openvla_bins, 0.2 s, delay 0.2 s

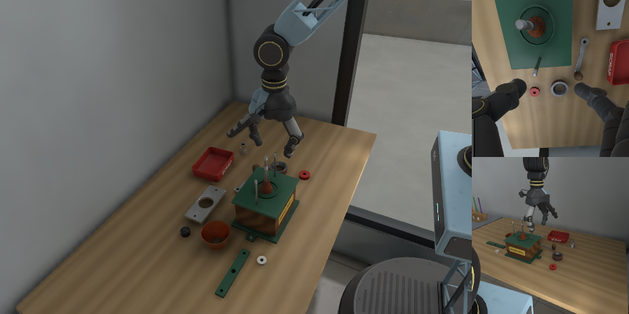R 102 -34 944, 5 77 64, -81 -34 48, 70, tips 0 -48 176, 30 122 159, 0 46 178, -30 124 157. Camera 767, -6 -77 -63

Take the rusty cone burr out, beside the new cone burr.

120 130 101 128 121 122 118 128 128 128 128 129 127 128 128 128 128 128 128
